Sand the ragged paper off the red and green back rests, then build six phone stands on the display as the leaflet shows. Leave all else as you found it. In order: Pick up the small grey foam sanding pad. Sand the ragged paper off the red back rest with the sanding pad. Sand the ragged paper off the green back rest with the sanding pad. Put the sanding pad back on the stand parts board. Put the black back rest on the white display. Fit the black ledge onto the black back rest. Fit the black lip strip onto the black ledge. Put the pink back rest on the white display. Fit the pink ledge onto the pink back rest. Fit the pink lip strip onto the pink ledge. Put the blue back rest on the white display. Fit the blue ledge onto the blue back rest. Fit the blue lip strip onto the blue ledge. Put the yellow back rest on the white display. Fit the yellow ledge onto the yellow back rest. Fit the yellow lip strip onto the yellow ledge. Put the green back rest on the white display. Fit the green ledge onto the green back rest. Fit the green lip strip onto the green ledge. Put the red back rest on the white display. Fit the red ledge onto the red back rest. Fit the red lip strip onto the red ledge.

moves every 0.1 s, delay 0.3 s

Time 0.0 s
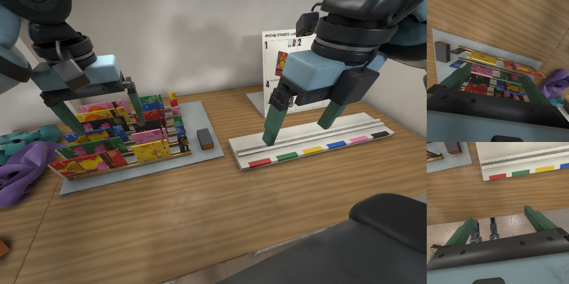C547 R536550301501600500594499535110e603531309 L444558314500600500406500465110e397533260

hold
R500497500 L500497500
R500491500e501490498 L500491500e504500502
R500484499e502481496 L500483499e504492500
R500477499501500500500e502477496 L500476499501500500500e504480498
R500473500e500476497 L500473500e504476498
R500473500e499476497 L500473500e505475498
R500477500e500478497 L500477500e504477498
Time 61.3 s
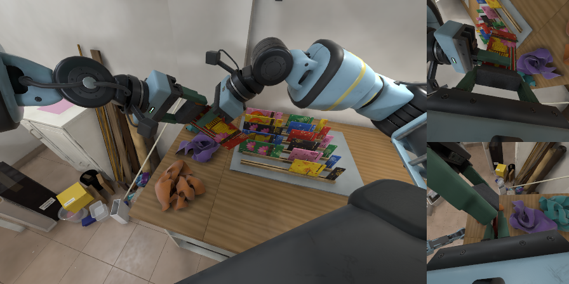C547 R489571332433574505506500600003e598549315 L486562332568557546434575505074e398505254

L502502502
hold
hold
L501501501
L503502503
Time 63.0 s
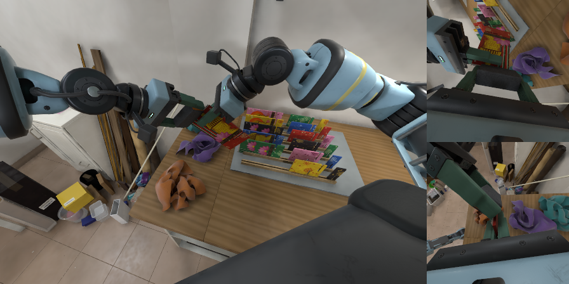C547 R489570332433574505507500600004e599549314 L488562333568557546434575504074e402503255

L472532503
L472533503
L496508501
L520481500
L533467499
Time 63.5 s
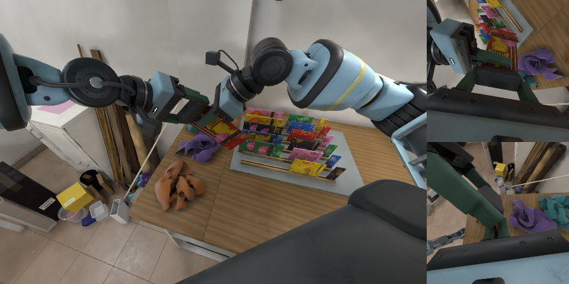C547 R489571332433574505507500600004e598549314 L485566333569556546435576505074e396510255

L530470499
L507494501
L487517502
L473531503
L473532503
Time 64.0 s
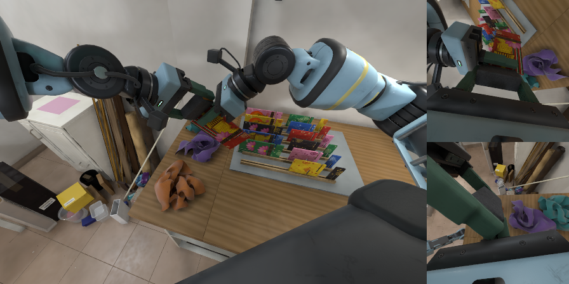C547 R490569333431572505507500600003e599549314 L492558333567559546433574503074e403501255

L496508500
L520481499
L533467499e529467501
L530470500e528472501
L507494501
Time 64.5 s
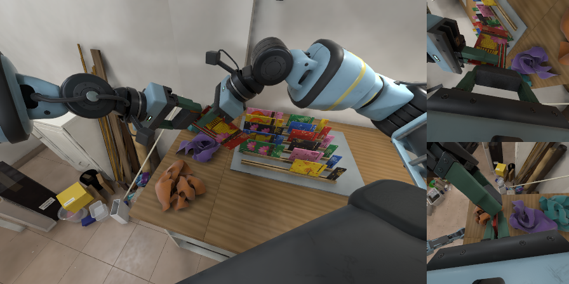C547 R489570332433574505507500600003e599549314 L485566333568557546435575505074e398507255

L487517502
L473531503
L472532503
L496508501
L520481500
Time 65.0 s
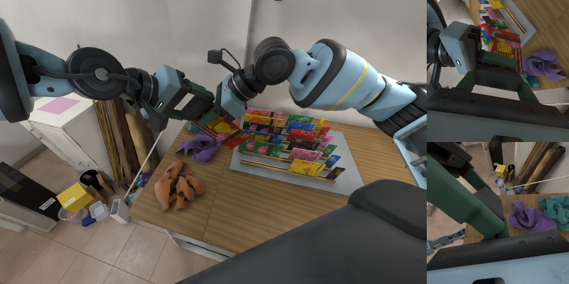C547 R489571332433574505507500600003e598549315 L488563333568557546434575505074e398507255

L533467499
L530470499
L506494500
L487517502
L473530503
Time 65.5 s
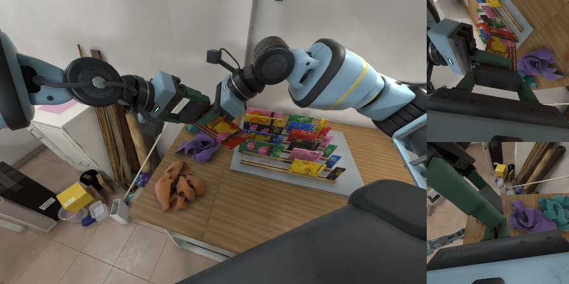C547 R489570332432573505507500600004e599549314 L491559333567558546433574504074e403501255

L472532503
L496508501
L520482500e521476502
L533466499e529467501
L530470499
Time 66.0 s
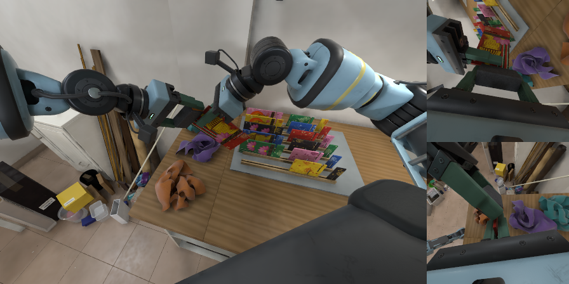C547 R489571332433574505507500600003e599549314 L483569334569557546435576504074e396510255

L506496501
L487516502
L474530503
L473531502
L496508501
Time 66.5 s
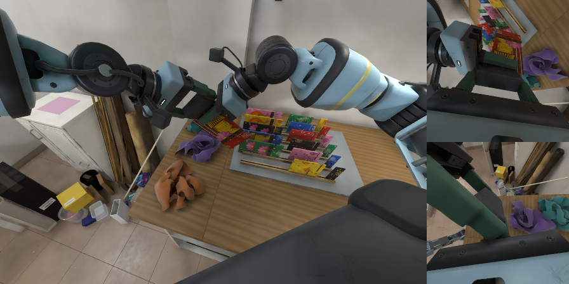C547 R489570332432574505507500600003e598549314 L491560333567558546433574504074e401504256

L520481500
L533466498
L530469499
L506494501
L487517502
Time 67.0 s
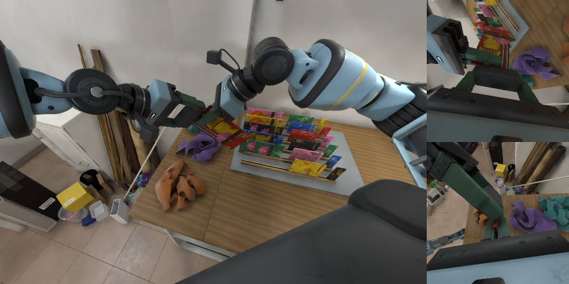C547 R489570332433574505507500600004e598549314 L488563334568557546434575504074e402504256

L473531503e479523500
L472532502e482521499
L496507501e497504500
L520481499e516483502
L532466499e527471501
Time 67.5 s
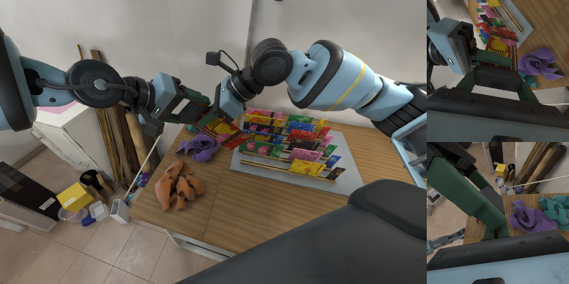C547 R489571332433574504507500600003e598549314 L485567334568557546434575505074e397509256

L529470499e525475500
L506495501e506496501
L487516501e487515502
L473531503
L473531503
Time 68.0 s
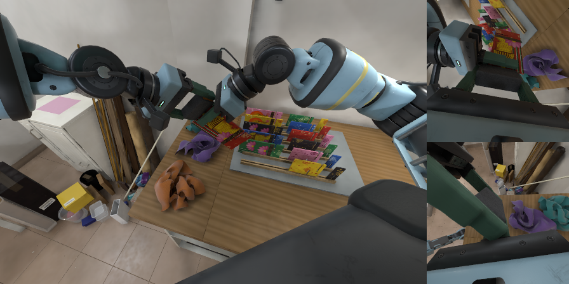C547 R490569332431572505507499600003e599549314 L492559334567558546433574504074e404501256

L496508501
L520480499
L533466499
L529470499
L506494501
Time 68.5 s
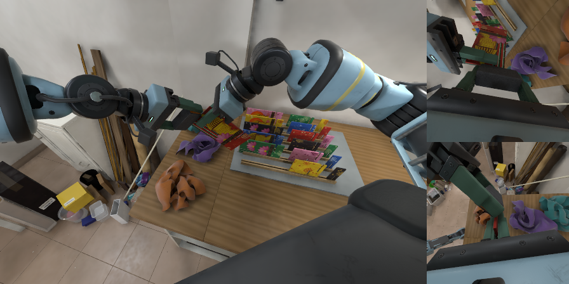C547 R489571332433574505507500600003e599549314 L486567334568557546434575505074e399507256

L488513500
L479510495
L478496490499500500500
L478484493498501501500
L476482500496503501500e482508490
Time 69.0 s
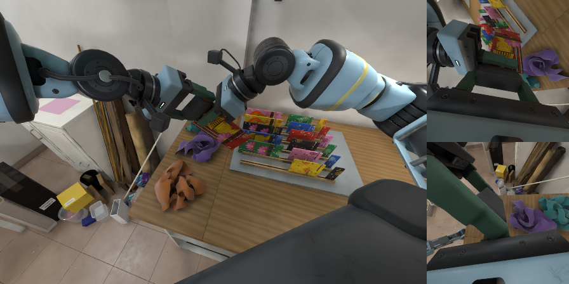C547 R489571332433574504506500600003e598549315 L489563333568557546434575504074e399505255

L476486507495504501500
L481490509495504501500
L490494506
L498498501
hold
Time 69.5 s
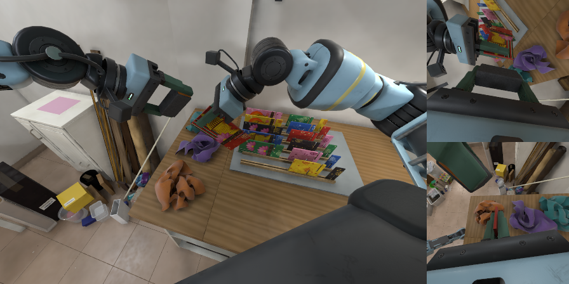C547 R489571332433574505506500600003e598549315 L477555333569561540433574503074e392509251

hold
R509507507
R518514514499500499500
R523515513498502494500
R524514508498504488500
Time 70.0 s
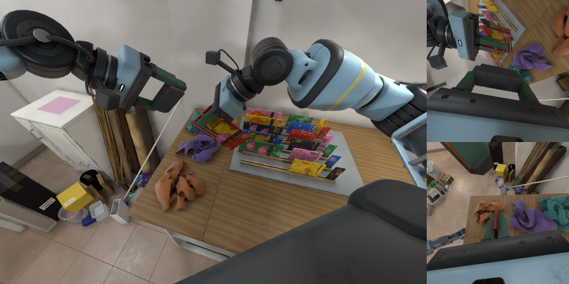C547 R489571332433574505506500600003e599550314 L475554334569561538433574503074e392509251

R525513504498504485500
R528514503498505483500
R530514503498505482500
R530514503497505482500 L500500500499500500500
R528513503497505483500 L501501499496498498500
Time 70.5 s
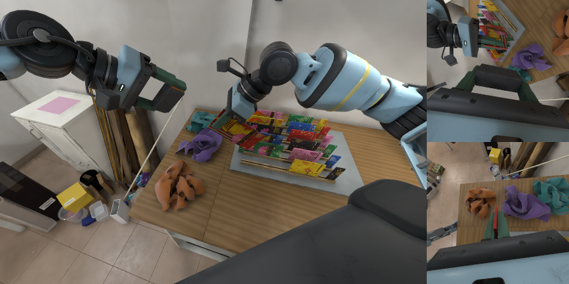C547 R502579337448585505512502599003e603548312 L475554334569561538433574503074e392509251

R527513502497505483500e497493502 L503502498492497496500
R525514501497505483500e495494503 L504502497489496494500
R521518501498505484500e493498504 L505502496486495493500
R515530501499503490500e498507501 L505503496485494492500
R510540501e504515497 L506503496485494492500
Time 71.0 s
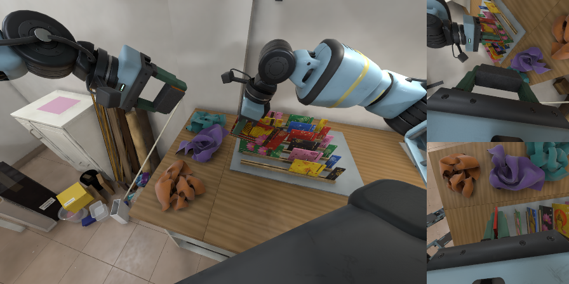C547 R518587339478598504522501598003e601545313 L476554333571562535436577494074e392510252

R506539501e505515496 L506503496485494492500
R502531500e502511498 L506502496485495492500
R500526499 L505503496484495492500
R499520500 L505503496484494492500
R500511500 L506502496485494492500
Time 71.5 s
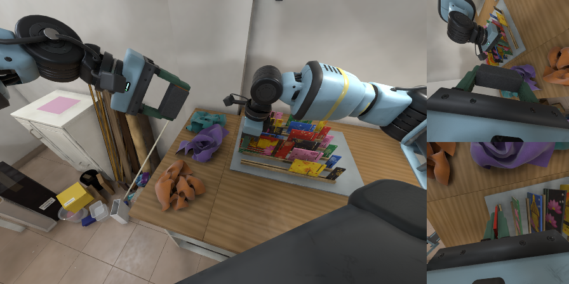C547 R524604339490600503526500597003e602551312 L479556331576559526450579465074e393512254

L506502496485494492500
R500500500 L505502497485495492500e501503502
L505502497485495492500e501503502
L506502496485494492500
L506502496485494492500
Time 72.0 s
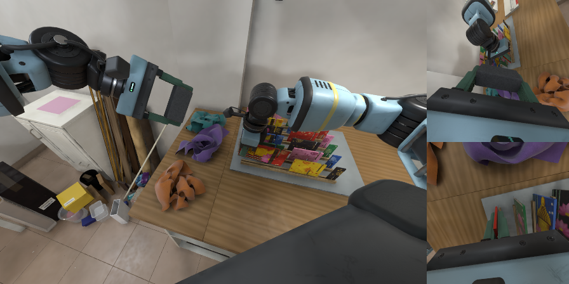C547 R525611339490599503526500597003e602553312 L482557329583554518468571437074e394515256

L505501496485494492500
L505502497485494492500
L505502497485495492500
L505502497485495492500
L505501497485494492500
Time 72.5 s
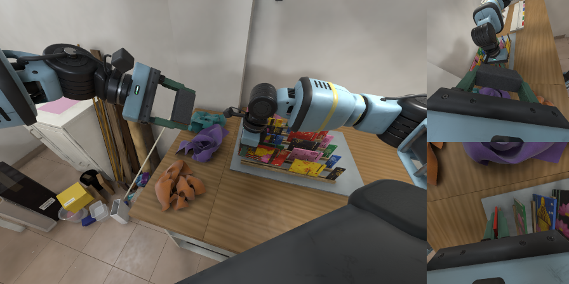C547 R525612339490599503526500597003e602553312 L485558327588545513486553416074e393519257

L505501497485494492500
L505501497485494492500e499505501
L505502497485494492500
L506502497485495492500
L505502498486495492500
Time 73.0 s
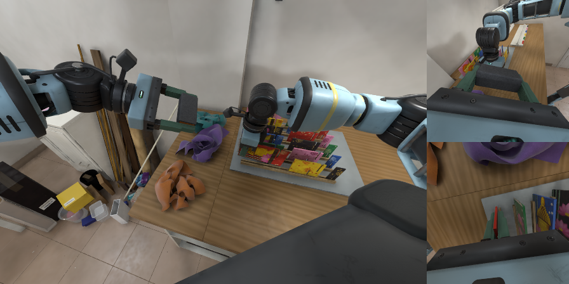C547 R525611339490599503526500597003e602553312 L488559325593534511502527404074e392523258

L503501499489496494500
L502501499492497496500
L502500499496498498500
hold
hold
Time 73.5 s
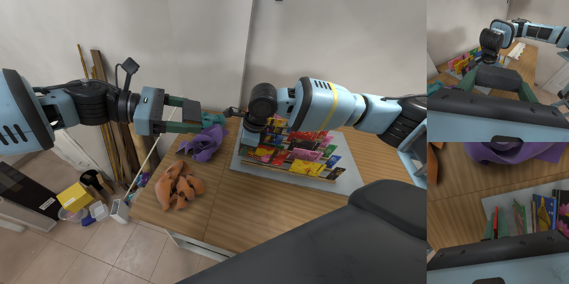C547 R525611339490599503526500597003e602553312 L491560324596525513513501401074e391527258

hold
R500502499497500501500
R500504499493499502500
R500505499493499502500
R499505499494500502500
